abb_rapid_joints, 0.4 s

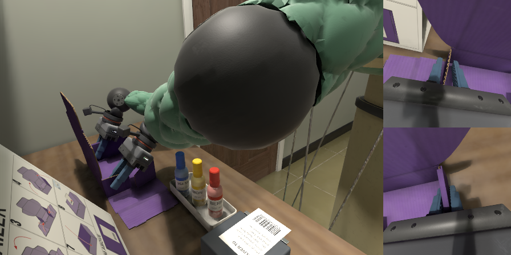R joints 16 -4 4 90 12 -76 151, 860 -187 30, 51 24 -83, 43 -90 0, 15. L joints 68 21 -110 96 18 -89 -61, 773 22 48, 70 32 -64, 41 -91 -1, 22. Torso joints 880. Base. Camera 626 597 451, -12 -90 -42, -98 17 -6
T_ROB_R: MoveAbsJ [16.5,-3.7,3.6,90.0,11.8,-75.6,150.7], vmax, fine, tool0;
T_ROB_R: g_MoveTo 14.7;
T_ROB_L: MoveAbsJ [67.8,20.5,-109.9,95.8,17.7,-88.5,-60.6], vmax, fine, tool0;
T_ROB_L: g_MoveTo 22.3;
Set_torso [879.5];
Set_base [0.0,0.0,0.0];

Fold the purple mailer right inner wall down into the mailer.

T_ROB_R: MoveAbsJ [15.6,-3.8,3.6,90.9,12.5,-73.7,149.7], vmax, fine, tool0;
T_ROB_R: g_MoveTo 12.5;
T_ROB_L: MoveAbsJ [69.8,27.7,-104.1,105.9,31.0,-88.3,-65.6], vmax, fine, tool0;
T_ROB_L: g_MoveTo 0.3;
Set_base [0.1,0.0,0.0];
